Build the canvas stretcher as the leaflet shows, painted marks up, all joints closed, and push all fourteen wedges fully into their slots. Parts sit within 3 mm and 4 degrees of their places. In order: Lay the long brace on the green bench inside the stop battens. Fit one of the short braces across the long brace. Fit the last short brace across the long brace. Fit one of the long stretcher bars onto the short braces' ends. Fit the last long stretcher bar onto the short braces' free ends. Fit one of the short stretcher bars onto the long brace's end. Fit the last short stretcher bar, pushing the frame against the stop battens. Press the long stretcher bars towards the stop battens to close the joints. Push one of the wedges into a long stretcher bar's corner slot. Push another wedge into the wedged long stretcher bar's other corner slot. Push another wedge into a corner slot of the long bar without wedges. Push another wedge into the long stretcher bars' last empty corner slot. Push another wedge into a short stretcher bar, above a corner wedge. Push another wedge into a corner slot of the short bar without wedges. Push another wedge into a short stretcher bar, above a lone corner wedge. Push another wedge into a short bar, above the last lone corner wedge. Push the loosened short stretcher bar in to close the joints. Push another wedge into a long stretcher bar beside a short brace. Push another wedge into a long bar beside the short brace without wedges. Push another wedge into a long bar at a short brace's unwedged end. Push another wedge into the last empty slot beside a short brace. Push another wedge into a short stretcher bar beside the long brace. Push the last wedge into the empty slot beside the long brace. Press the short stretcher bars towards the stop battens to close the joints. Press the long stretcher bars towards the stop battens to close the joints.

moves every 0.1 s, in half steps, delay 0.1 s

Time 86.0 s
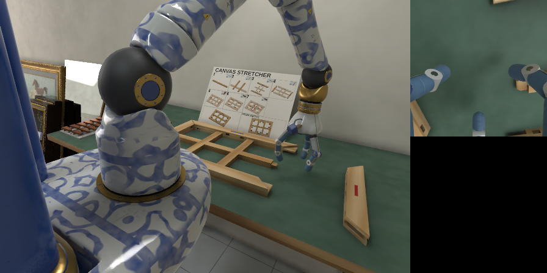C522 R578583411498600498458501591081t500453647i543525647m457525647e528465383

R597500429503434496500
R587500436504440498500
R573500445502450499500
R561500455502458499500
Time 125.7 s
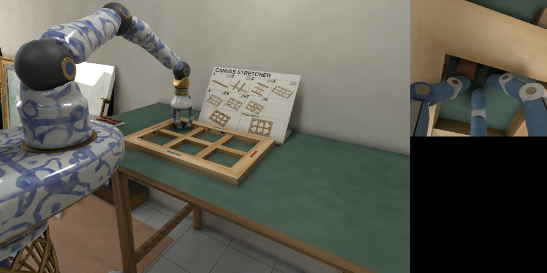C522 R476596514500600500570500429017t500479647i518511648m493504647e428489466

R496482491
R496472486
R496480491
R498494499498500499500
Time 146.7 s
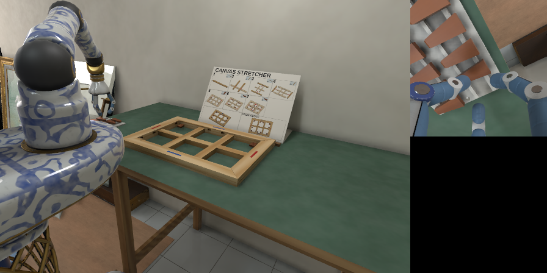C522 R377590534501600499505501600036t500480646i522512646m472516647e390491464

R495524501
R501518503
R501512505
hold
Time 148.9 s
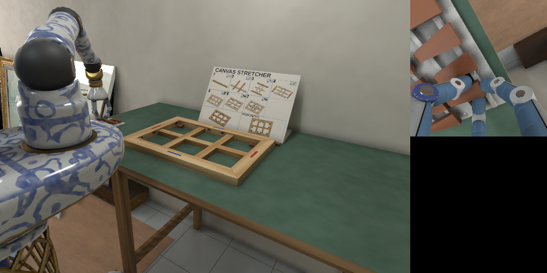C522 R376595534501600499505501600015t500481648i510505647m485509648e389494465

R510446494500508500500i499500500e500452481
R532448477500524500500t500502499m502499499e504436474
R559466458500544500500
R582484444497560501500
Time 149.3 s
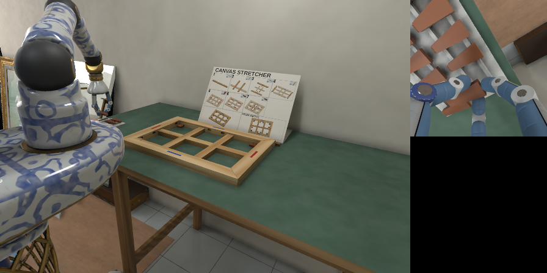C522 R379586532501600499514501599018t500480648i511506648m484510648e390485462

R597494434497572501500
R600502429497574501500
R604502427498576499500
R602500430500574500500
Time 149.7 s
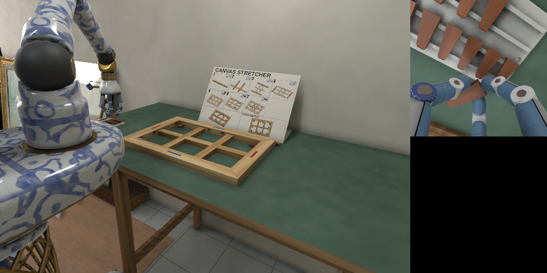C522 R399584518499600499559502580018t500480647i511506648m484510648e396471456

R601502427499576502500
R601502427497574501500
R602502430498574499500e531476483
R602500430498574499500e531480486
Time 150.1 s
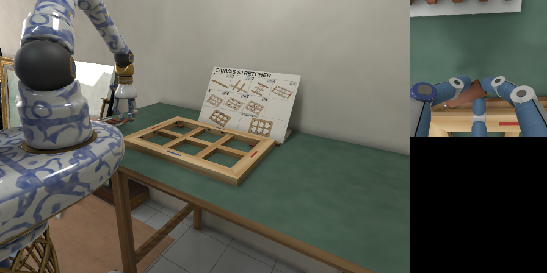C522 R421584502497600500593503536018t500480647i511506648m484510648e404462451

R599500431499574502500
R588502438500566500500
R576504445498556499500
R563514456498546499500
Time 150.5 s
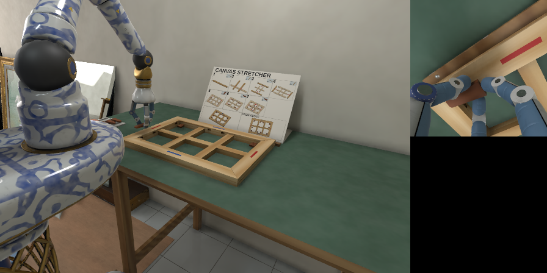C522 R445584485497600502597503478018t500480647i511506648m484510648e414458447

R551530465498538499500
R533546480498524499500
R513552494500510500500
R502536501
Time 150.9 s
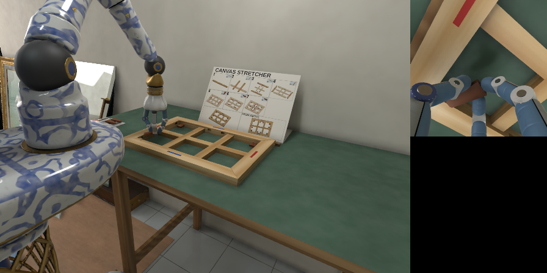C522 R454591479497600502589503455018t500480647i511506648m484510648e421462451

R499512502
hold
hold
hold
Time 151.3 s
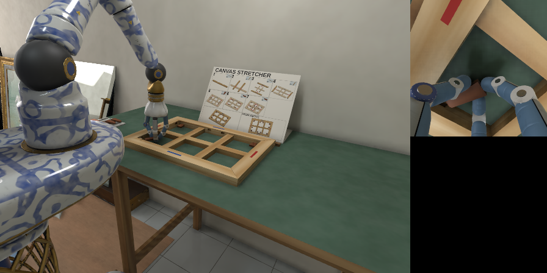C522 R454594478497600502589503455018t500480647i511506648m484510648e421463452

hold
R490508497498498496500
R483516493497496494500
R483514493501496491500
R487506495504498493500
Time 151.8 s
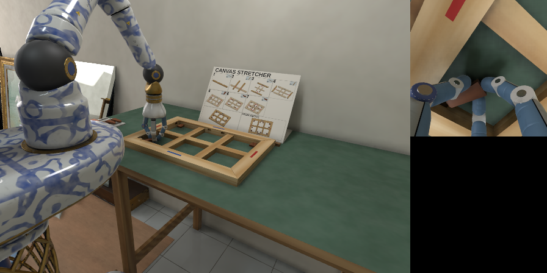C522 R453596477500600501590501456018t500480647i511506648m484510648e419463452

R489500496502500497500
R492500498
R494500499
R494500499
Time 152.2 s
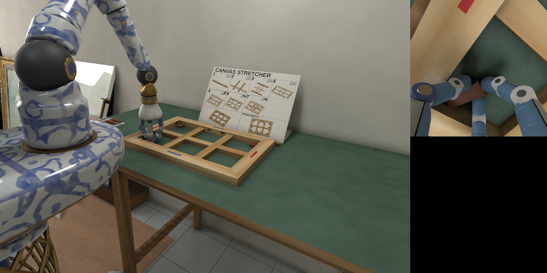C522 R450596476503600503590498457018t500480647i511506648m484510648e418462451

R494500499499500502500
R494502499
hold
hold
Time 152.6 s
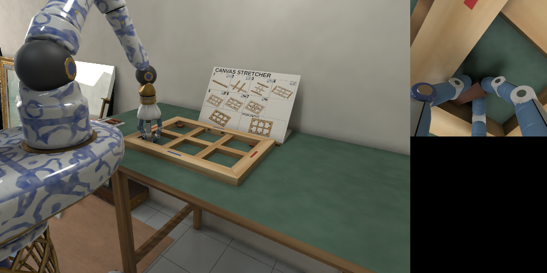C522 R449596475502600502590499457018t500481647i511506648m484510648e418462451

Ri499500500
hold
Rt500499500i497499499m498500500
hold
Ri497498499
Rt500498500i497498499
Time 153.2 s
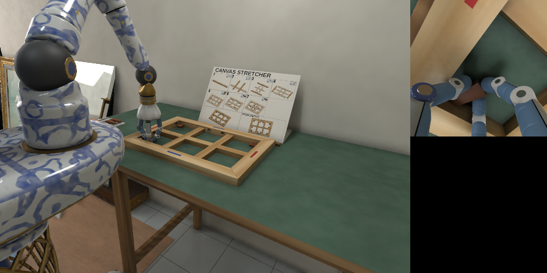C522 R449596475502600502590499457018t500481647i510506648m482511648e418462451

Ri498497499
Ri498497499
hold
hold
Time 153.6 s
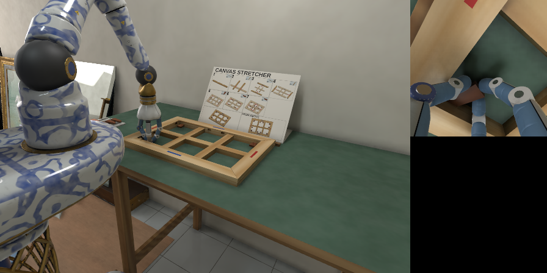C522 R449596475502600502590499457017t500481647i508504647m482511648e418462451

hold
hold
R496488502t500494501i498501499
R500476504t500491501i497501498m499500500
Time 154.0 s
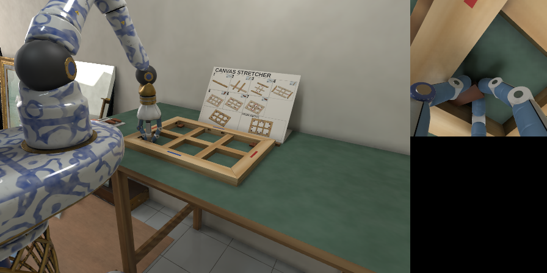C522 R449596475502600502590499457017t500480647i508504647m482511648e418462451

R521482508497496501500
R541494510494490503500t500501500i500500499
R543498507496486502500t500505499i501500501
R531498499499486502500t500506499i502500501
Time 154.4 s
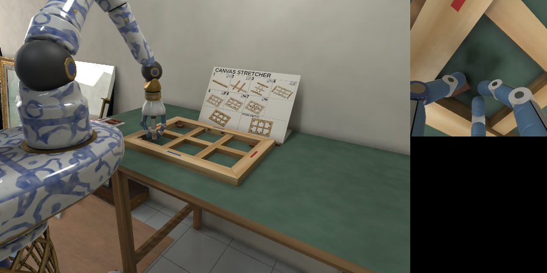C522 R456593476500600500593500463020t500475647i506504646m481511648e420461450

R515498497500492500500
hold
hold
hold
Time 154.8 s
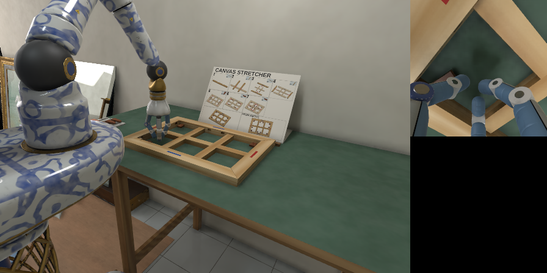C522 R458592475500600500594500466018t500479647i507504646m481511648e422461450

R495510504
R491520507499498502500
R492524505
R497522501
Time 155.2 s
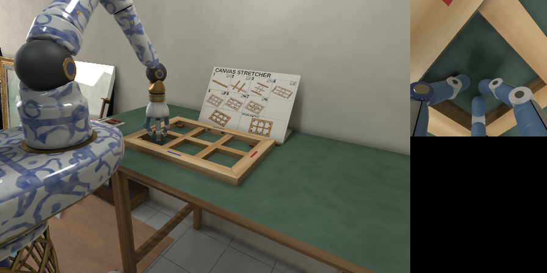C522 R457595476500600500594500467018t500479647i507504646m481511648e422463451

R494514499
R491504499
R486502504
R486502508
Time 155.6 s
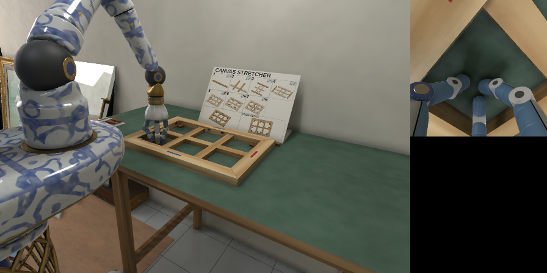C522 R455597475500600500594500467017t500479647i507504646m483511647e423464452

R486500508
R487500506
R488500505
R492500502t500499501
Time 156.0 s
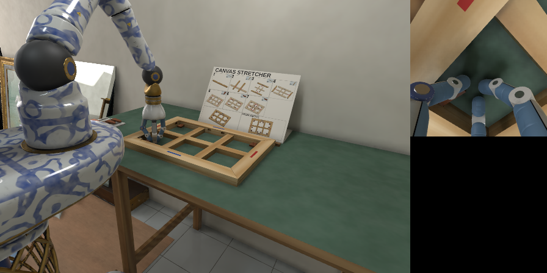C522 R452597476500600500594500467018t500479646i507504646m481511648e420463452

R494500499
R495500497
R493500496t500501500
R494500494
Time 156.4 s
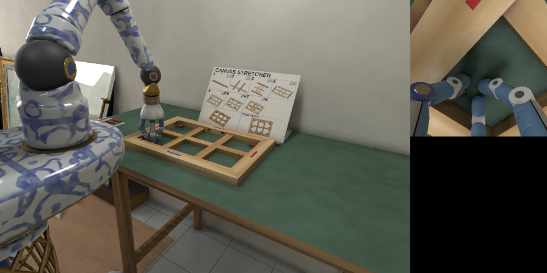C522 R451597476500600500594500467018t500478647i507504646m481511648e420463452

hold
R497500501
R500498504t500499499
R506492506
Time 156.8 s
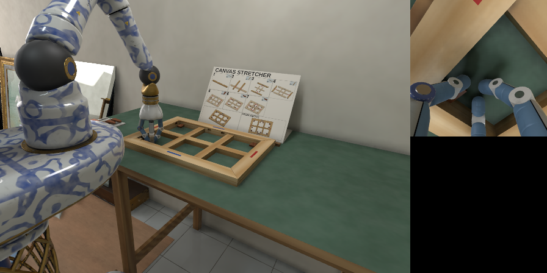C522 R451596475500600500594500467017t500479647i507504646m481511648e420462451

R519482504
R527474502
R520480502
hold
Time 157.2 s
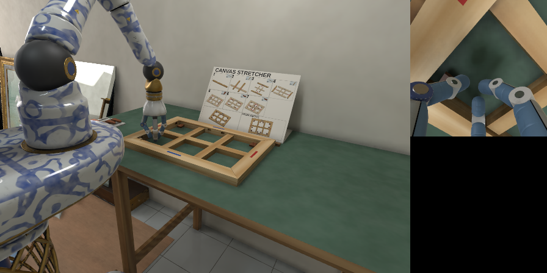C522 R455592475499600500594500467018t500479646i507504646m481511648e421460449

R501500503
hold
hold
hold
R487474506500486500500
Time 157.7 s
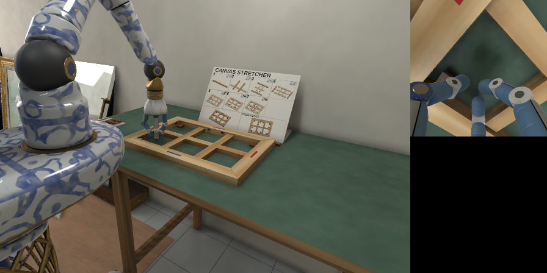C522 R455592475500600500594500467018t500478646i507504646m481511648e420460449

R470450512500468500500
R444460520500440500500
R425486528498418499500e465484484
R416498532498408499500e467492492
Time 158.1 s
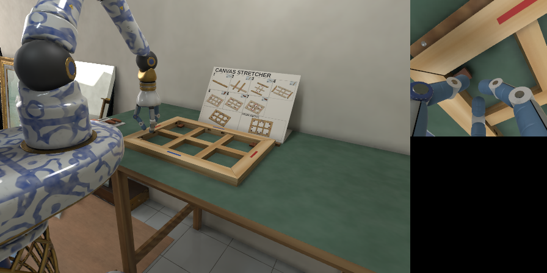C522 R446584478500600500600500500018t500478646i507504646m481511648e416455444

R413500532500406500500e474494494
R414502531499404502500
R414502531499406502500
R413502530499406502500
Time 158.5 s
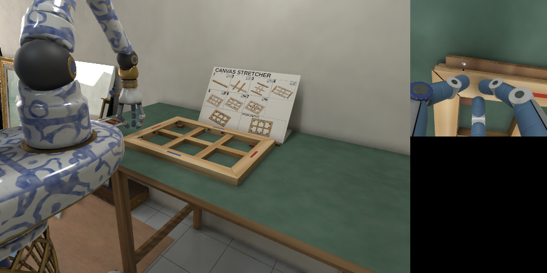C522 R428584484501600500576500565018t500478646i507504646m481510648e409454443

R413500530499406502500
R414502531500406500500
R416502532502406501500
R414502531499406502500
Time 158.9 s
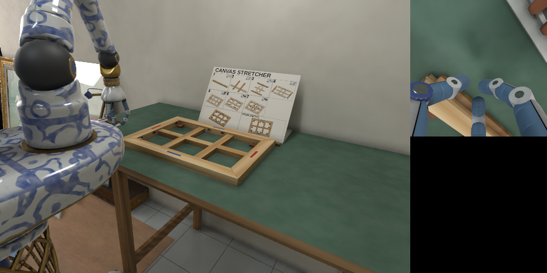C522 R409584490501600500514500599018t500478646i507504646m481510648e405455443

R413500532499406502500
R413502532499404502500
R416502532499406502500
R416502532499408502500
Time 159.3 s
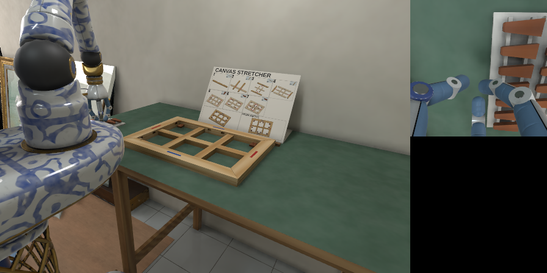C522 R388584497501600500438500579018t500478646i507504646m481510648e401459447

R414502531499408502500
R417502530499410502500
R417502530499410502500e481530521
R417502530499410502500
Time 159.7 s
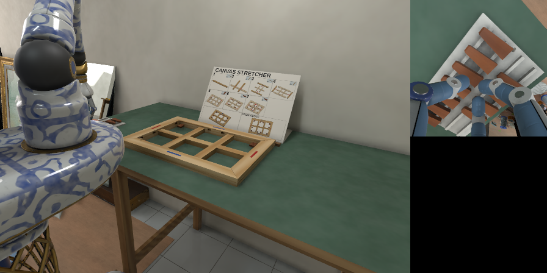C522 R372584502500600499404500530018t500478646i507504646m481510648e399463451

R417502530497410501500
R424508530497416501500
R434514526499428502500
R459510515500456500500
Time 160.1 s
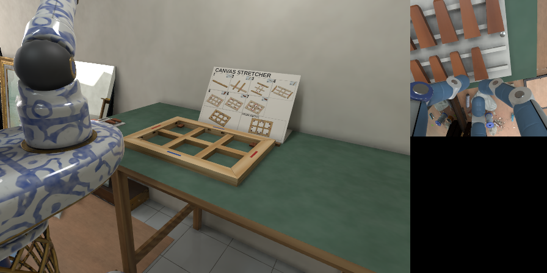C522 R353585508501600498408500460018t500478646i507504646m481510648e393475458

R487504506502484501500
hold
hold
Ri507504500m497502499
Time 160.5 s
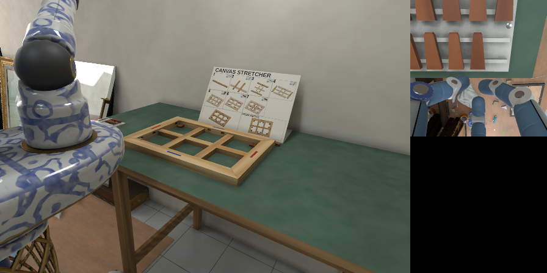C522 R351585509501600499411500454018t500478646i507504646m481510648e393476458

R499502502
Ri507504499
Ri508504499
Ri509505500
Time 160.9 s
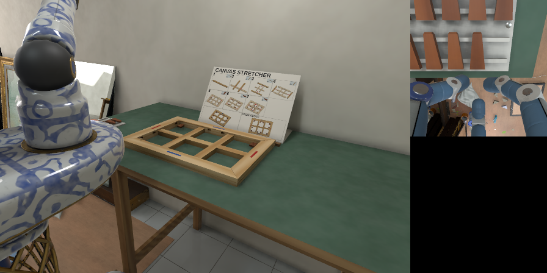C522 R351585509501600499411500454026t500479646i515509645m479512647e393476458

Ri510506501
Ri510506502
Ri507504501
hold
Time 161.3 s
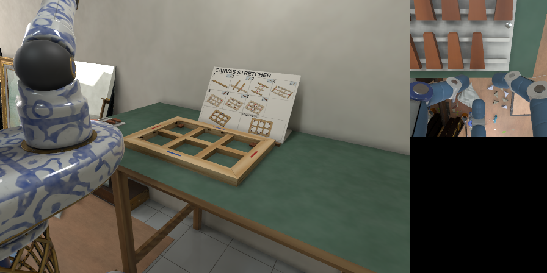C522 R351585509501600499411500454035t500478646i526515647m478512647e393476458

hold
hold
R513510494499500497500
R525520485
R528528484
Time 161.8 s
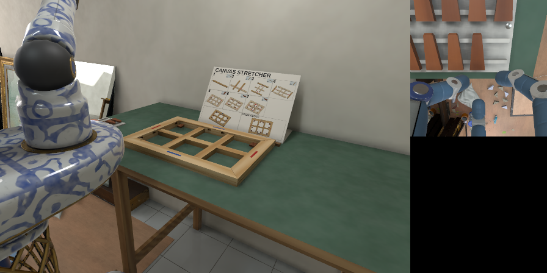C522 R353587507502600499411501454036t500478646i528516647m478512647e393475458

R523530488
R513528494
R503522499
R497516501
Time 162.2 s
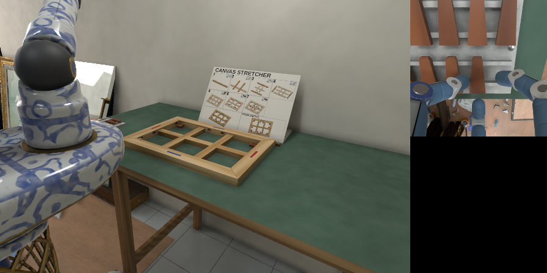C522 R357592505502600499411501454036t500478646i528516647m478512647e394476459

R497512501
R497508501
hold
hold
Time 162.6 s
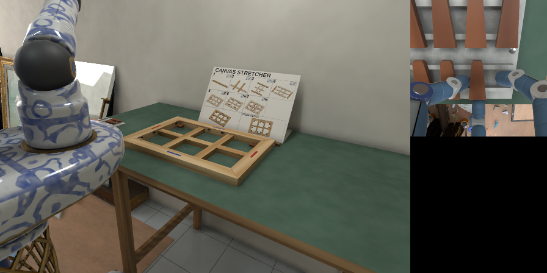C522 R357594505502600499411501454036t500478646i528516647m478512647e394477459

hold
Rt500504500i492495501m507496501
hold
Ri491495501m508496501
Ri491494499m509495499
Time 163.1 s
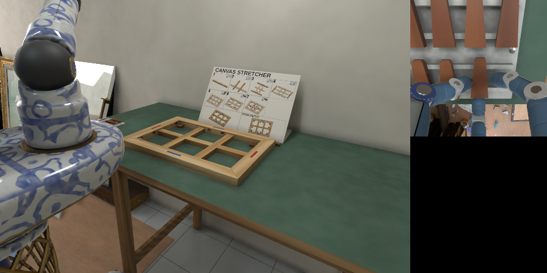C522 R357594505502600499411501454024t500482646i521512648m484509648e394477459

hold
Rt500501501i493496498m506496498
R501502503i491495496m508495496
Rt500504500i488493495m510495495
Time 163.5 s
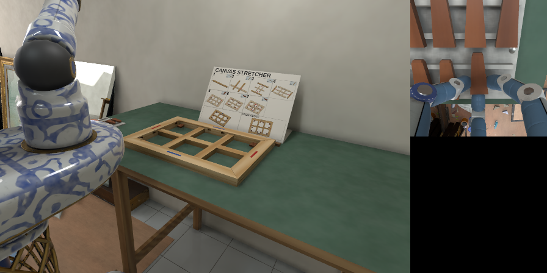C522 R357594505502600499411501454017t500481648i516509648m489505648e394477459

Rt500506498i486492493m512495493
Rt500509496i486491492m513496493
Rt500511495i486491492m514496493
hold
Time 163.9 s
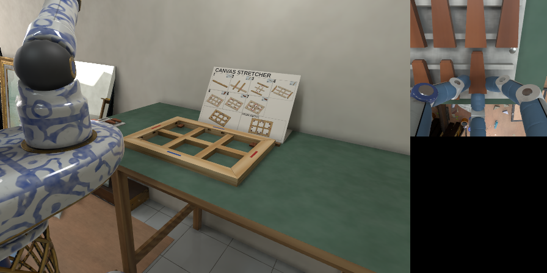C522 R357594505502600499411501454015t500481648i514509647m491504647e394477459

R499496502t500502499i499498500m501500500
R504470500t500501500i500499500
R516444496500504500500
R549450480500510500500i497498498
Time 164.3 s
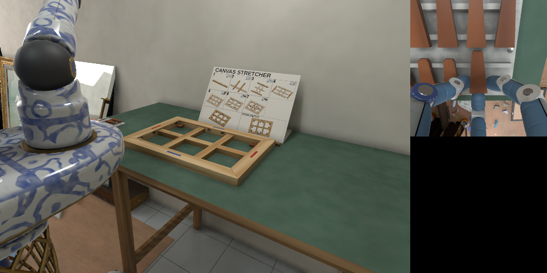C522 R358588504502600499411501455017t500480648i516510648m490505647e396472457

R583472465500516500500t500502499
R607490456498522499500
R620498450498526499500
R623500449497526501500
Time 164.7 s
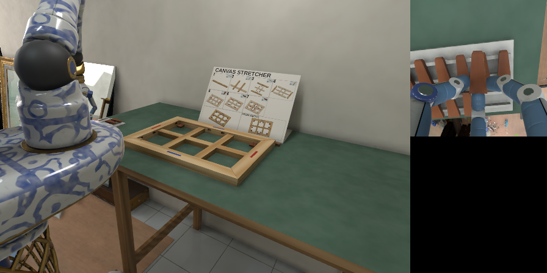C522 R380584495502600500405501469017t500480648i515510647m490505647e407460450

R624500448497526501500
R623502449498524499500
R620502450498524499500
R623502449498526499500e548476466
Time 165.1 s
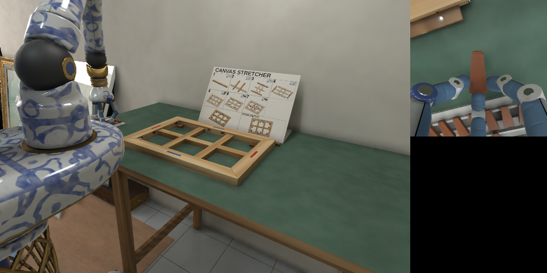C522 R403584485501600499401501485017t500480648i515510647m490505647e417455444

R624502448498526499500e548480466
R621500448498524499500e554486467
R621500448498524499500e560490466
R621500448498526499500
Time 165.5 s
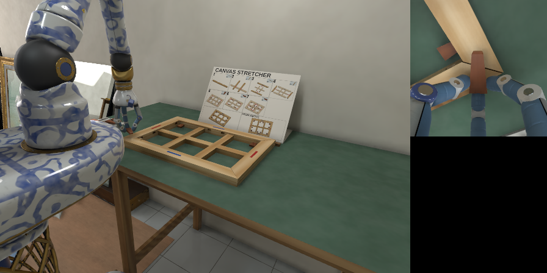C522 R434584472500600499400500506017t500480648i515510647m490505647e432450435

R620502450498526499500
R620502450498524499500
R623502449498524499500
R623500449498526499500
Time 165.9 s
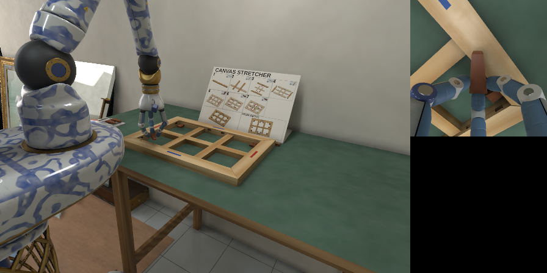C522 R460584461500600499403500525017t500480648i515510647m490505647e446450427

R621500448499526497500
R621500448499526497500
R620500450498526499500
R623502449498526499500
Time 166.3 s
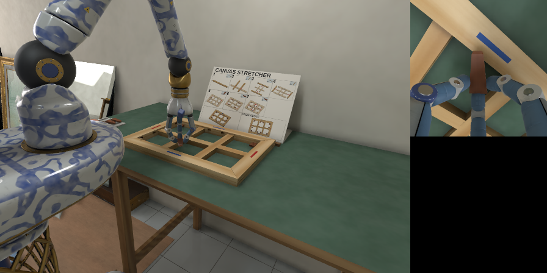C522 R484584451500600498409501541017t500480648i515510647m490505647e455451420

R619502452499524497500
R604500457499520497500
R586502465499518497500
R570512472499516497500
